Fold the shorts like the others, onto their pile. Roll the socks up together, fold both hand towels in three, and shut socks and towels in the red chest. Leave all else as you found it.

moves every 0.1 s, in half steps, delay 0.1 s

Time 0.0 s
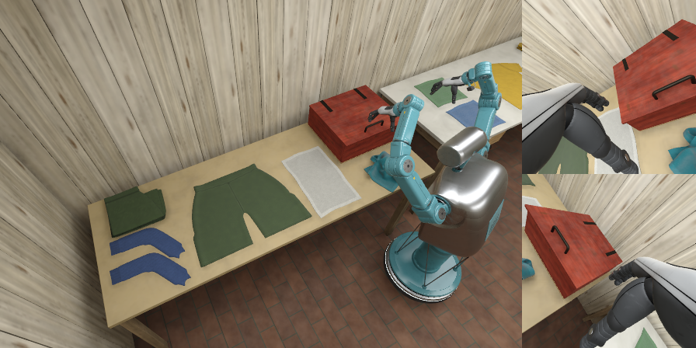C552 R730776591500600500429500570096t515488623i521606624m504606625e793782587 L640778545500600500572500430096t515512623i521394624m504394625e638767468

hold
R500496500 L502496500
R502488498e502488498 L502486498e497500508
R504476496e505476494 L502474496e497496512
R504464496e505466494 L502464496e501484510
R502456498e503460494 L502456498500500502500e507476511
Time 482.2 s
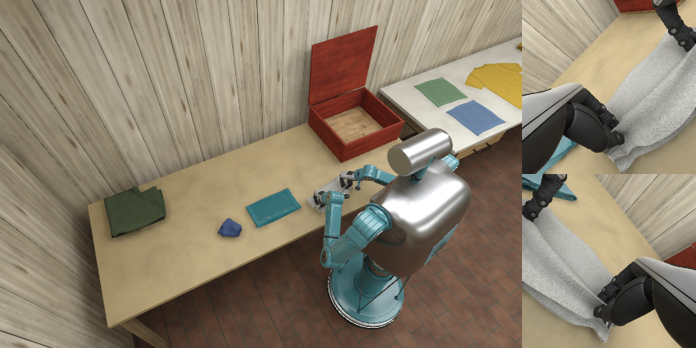C552 R603868516500600500430500572007t516529625i523550626m504552625e689843490 L566868488500600501551501414006t515472625i522452625m505450626e567841397

L500508498
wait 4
R502498500 L500500498
R500490500 L500490498
R500478502 L498478500
R500468504502500502500 L498466502502500502500
R497458506 L496458504
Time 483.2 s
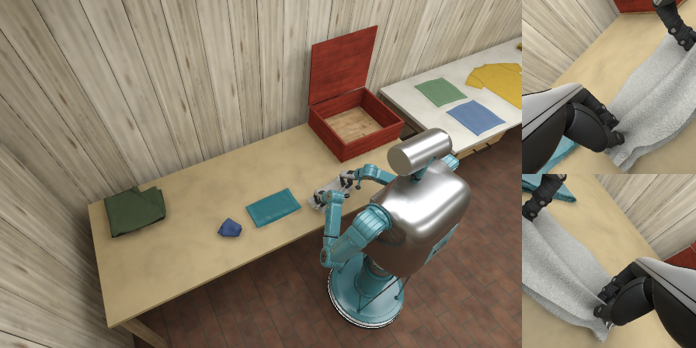C552 R603865517500600500430500571007t516529625i523550626m504552625e689843491 L566865488500600500551500414005t516472625i522452625m505450626e567841398

R497452506502500502500 L496452504502500502500
R497450506504500502500m500493497 L493448505504500502500
R497450508504500502500t501523493 L493448505504500502500
R497448508504500502500 L495450506504500502500
R497450508502500502500t501524492e481488534 L493450505504500502500
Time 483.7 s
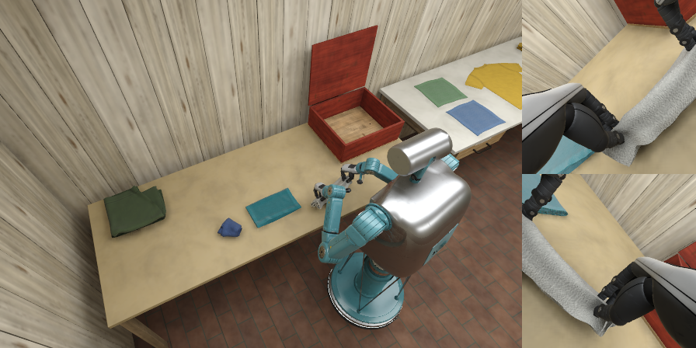C552 R603853518497600503430496571006t516530625i523551626m503551626e684842494 L565853489498600503551504414005t516471625i522452625m505450626e565840404

R495450510504500502500i497485493m501492496e484482547 L493450505504500502500
R495450510504500504500e481482538 L493450507504500504500
R495450508504500504500i495486494 L493448507504500504500
R495454508t499525492 L493452507504500502500
R495470506i494486494 L494470503
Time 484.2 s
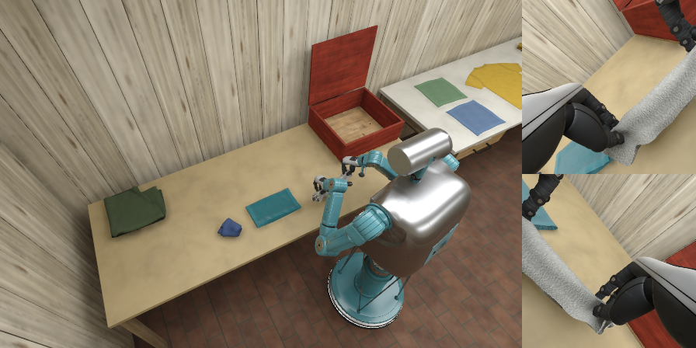C552 R601839520494600506430492571005t518530625i526550626m503550625e678838502 L563839491495600507550508414005t516471625i522452625m505450626e563838412

R500490504502500500500i496483493
Rm502492496
Ri494486494 L500502500
hold
Ri496485493
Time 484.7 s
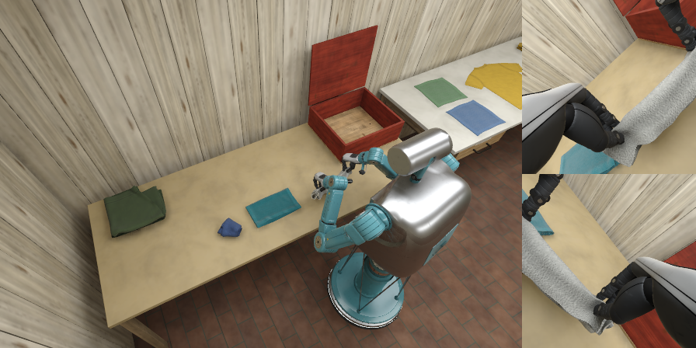C552 R601835521493600507430490571004t517531625i523550626m504550625e676837504 L562835492495600508550509414005t516471625i522452625m505450626e562837415

Ri500484493
hold
hold
hold
R502502502
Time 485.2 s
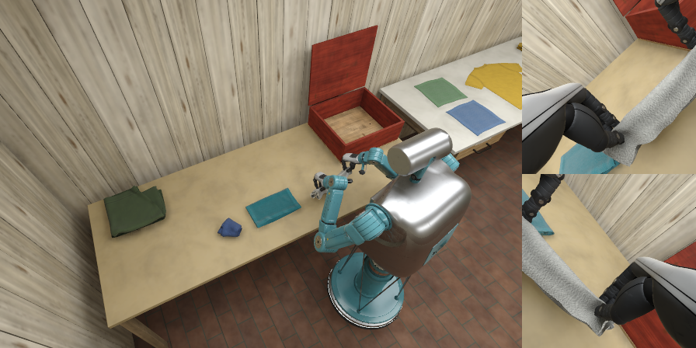C552 R601835521493600507430490571004t515531625i518550625m505549625e676837504 L562835492495600508550509414005t516471625i522452625m505450626e562837415

hold
hold
hold
hold
hold
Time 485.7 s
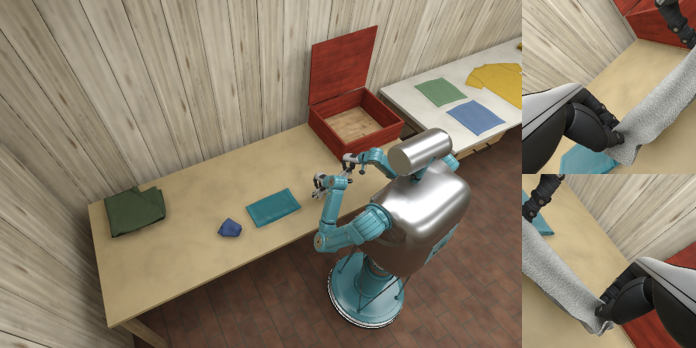C552 R601835521493600507430490571004t515531625i518550625m505549625e676837504 L562835492495600508550509414005t516471625i522452625m505450626e562837415

hold
R500490504500500500500e498490520 L496490502
R497476508502500502500e493480536 L493476505502500502500
R493462511e481478534 L491462509504500502500e484486527
R491456513504500502500e471478528 L489454509504500502500e469476529
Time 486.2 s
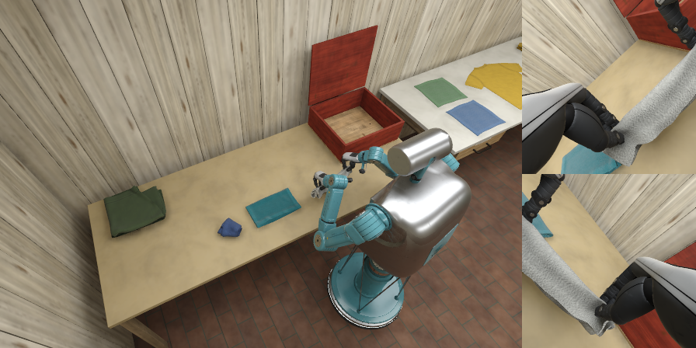C552 R600833521493599507430490571004t515531625i518550625m505549625e675835507 L562833492495600508550510414005t516471625i522452625m505450626e561837417

R491450513504500502500e473472532 L489450511504500502500e461470531
R491450513504500502500e476468540 L489452511504500504500e469470533
R491450513504500504500e475468538 L491452513504500504500e479474534
R491452513e477466536 L491450513504500502500e475470534
R491450511504500502500e482456545 L489450511504500502500e459458528
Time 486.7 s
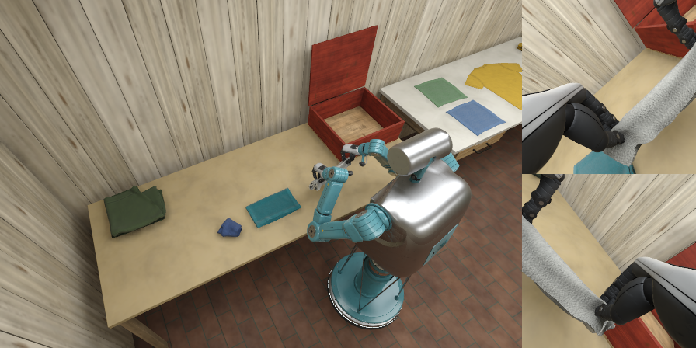C552 R597820525490599511431485570004t515531625i518550625m505549625e668828516 L560820496492599512550515415005t516471625i522452625m505450626e554830426

R489450513504500502500e491440559 L489450511506500503500e438442519
R491452513504502502500e496434562 L489450513506500503500e434434514
R491452513504502504500e497438552 L491452513504500502500e445436513
R491458509e497450536 L493458509504500502500e461450513
R493468507502500502500e496464524 L493468507e475464510
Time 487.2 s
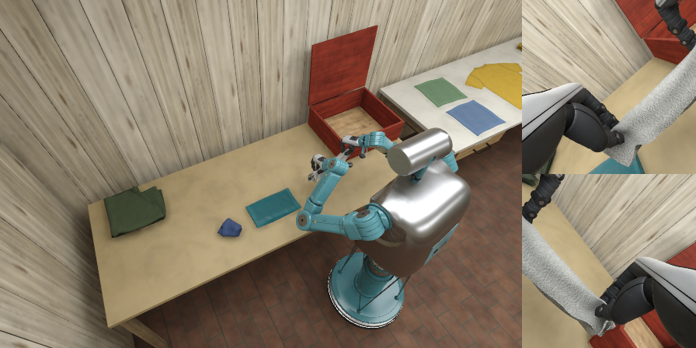C552 R595806528487598514431481570004t515531625i518550625m505550625e665813530 L557806499490598516550519415005t516471625i522452625m505450626e541815432

R496482504e499482512 L496482504e486482505
hold
L500500500
hold
hold
B501494498
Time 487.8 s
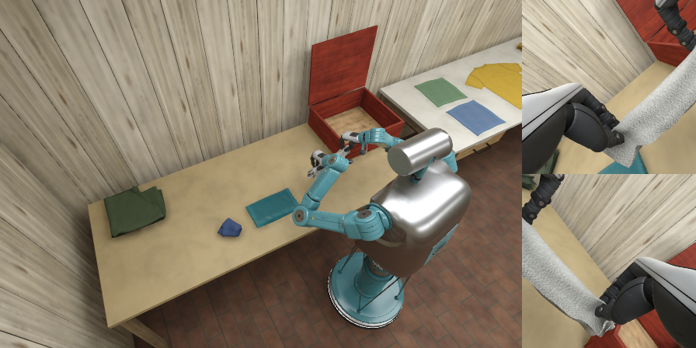C552 R594802529486598515432480570004t515531625i518550625m505550625e664808533 L556802500489598517550520416005t516471625i522452625m505450626e537810433

B502485494
B503473489
B505462485
R504500504 B506453482
B507446479
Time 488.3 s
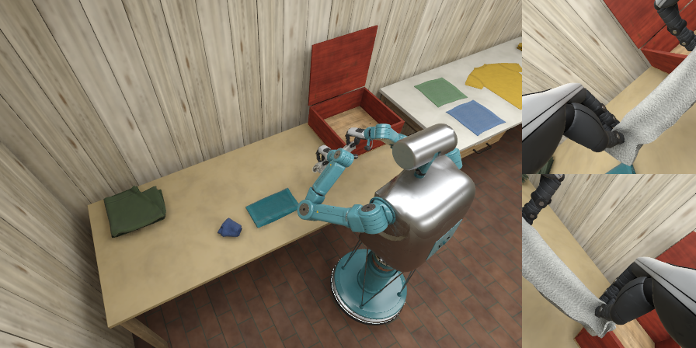C552 R604802538487598515434480572004t514531625i518550625m505550625e675808540 L566802510490598518547521414005t516471625i522452625m505450626e546810444

B507441477
B507438475
B507436475
B507438476
B507441477
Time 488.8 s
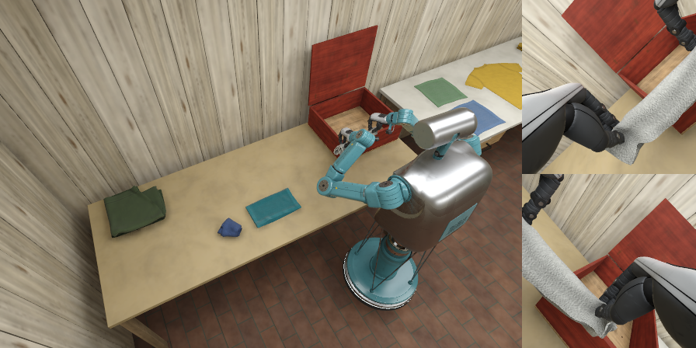C552 R639802564488598516440480578004t514531625i518550625m505550625e710808560 L599802540491598519539520410005t516471625i522452625m505450626e572810476

B506447479
B505454482
Lt501476492 B504463485
B504473489
B502484493
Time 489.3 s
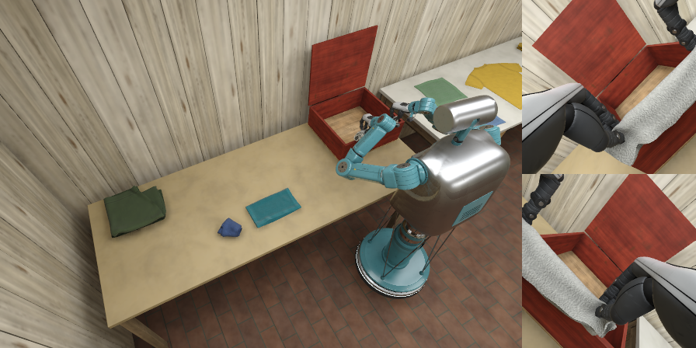C552 R671802584489598517447480582004t514531625i518550625m505550625e741808574 L629802563493598519532520408005t516471625i522452625m505451626e597810501

R496500498500500500500
hold
hold
hold
hold
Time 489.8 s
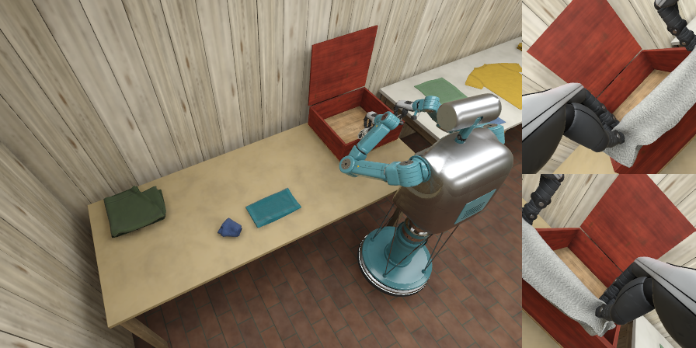C552 R675802586489598517447480583004t514531625i518550625m505550625e745808575 L633802565493598519531521407005t517471625i522452625m505451626e601810504

hold
hold
hold
R497500506 L497500506
R493498511e505486509 L493498511e486486499
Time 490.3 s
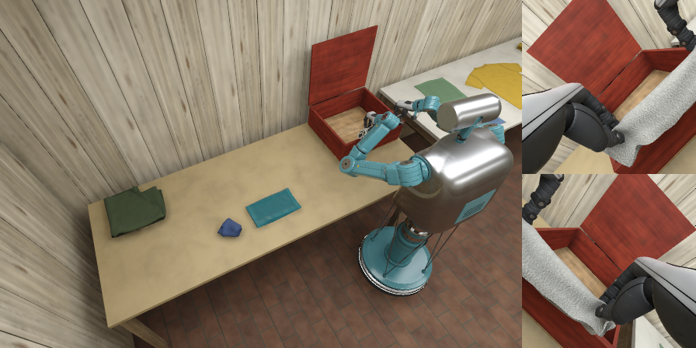C552 R675802586489598517448480583004t514531625i518550625m505550625e745808575 L633802566493598519531520407005t517471625i522452625m505451626e601810504

R486496519e509474515 L486496519e478476498
R484496525e503478512 L482496524e482480498
R481496530498500500500e495486508 L477496530498500498500
R477496536 L475496536
R474496540 L472496540
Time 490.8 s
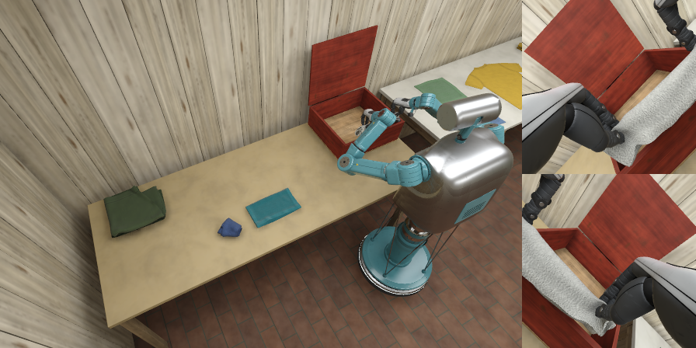C552 R672801592490598517447480583004t514531625i518550625m505550625e746804578 L629801571494598518531520407005t517471625i522452625m505451626e597806504

R472496542500500500500 L472496542
R472496542 L472496542500502500500
R474498540500502500500 L472498542498502500500
R475500538 L474500540
R477500538500500500500 L475498538500500500500
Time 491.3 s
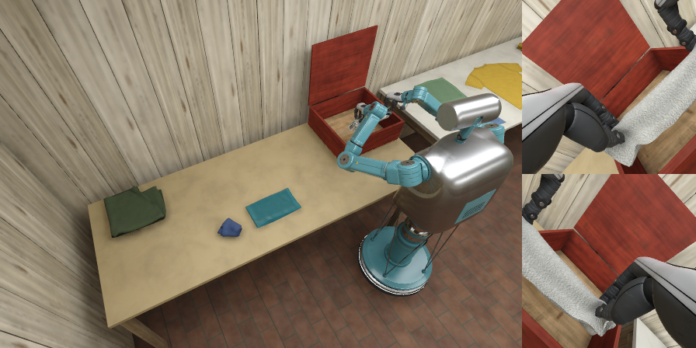C552 R666801601490598516447481583004t514531625i518550625m505550625e742801579 L623801581494598517531518407005t517471625i522452625m505451626e597803506

R477500538498500498500 L477500536
R477500536 L477502536500500498500
R477506536498500500500 L477506536498500498500
R479514536 L477512536498500500500
R479520536498500500500 L477522536498500500500
